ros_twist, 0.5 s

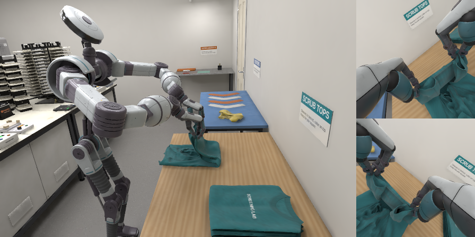R 650 -87 192, 14 3 -99, 97 21 15, 0, tips 18 43 153, 30 61 154, 3 61 154. L 647 101 196, 15 -3 -99, -97 20 -15, 0, tips 20 -46 153, 30 -65 155, 5 -56 152. Base. Camera 717 -1339 763, -13 93 -35, 99 11 -7

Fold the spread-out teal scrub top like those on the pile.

right_twist: {linear: {x: -0.107, y: -0.005, z: -0.044}, angular: {x: 0.01, y: -0.04, z: 0.00}}
right_gripper: {position: 0.000}
right_thumb: {thumb_x: 0.000, thumb_y: 0.000, thumb_z: 0.000}
right_index: {index_x: 0.000, index_y: 0.000, index_z: 0.000}
right_middle: {middle_x: 0.000, middle_y: 0.000, middle_z: 0.000}
left_twist: {linear: {x: -0.101, y: 0.001, z: -0.044}, angular: {x: -0.01, y: -0.05, z: -0.02}}
left_gripper: {position: 0.000}
left_thumb: {thumb_x: 0.000, thumb_y: 0.000, thumb_z: 0.000}
left_index: {index_x: 0.000, index_y: 0.000, index_z: 0.000}
left_middle: {middle_x: 0.000, middle_y: 0.000, middle_z: 0.000}
cmd_vel: {linear: {x: 0.000, y: 0.000}, angular: {z: 0.000}}
